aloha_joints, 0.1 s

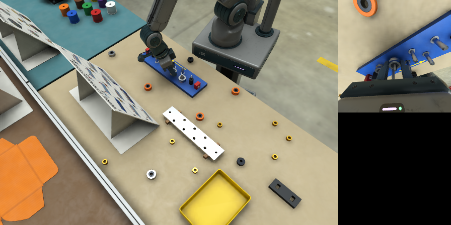R joints 25 24 1 123 9 52 13, 382 -109 41, -25 25 -94, -69 -72 -1, 32. Torso joints 505. Base. Camera 1035 323 883, -45 -32 -83, -53 85 -4
[0.429, 0.427, 0.018, 2.149, 0.159, 0.906, 0.233, 0.29, 0.505, 0.000, 0.000, 0.000]

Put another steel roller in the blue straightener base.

[0.429, 0.441, 0.018, 2.151, 0.161, 0.891, 0.230, 0.42, 0.505, 0.000, 0.000, 0.000]
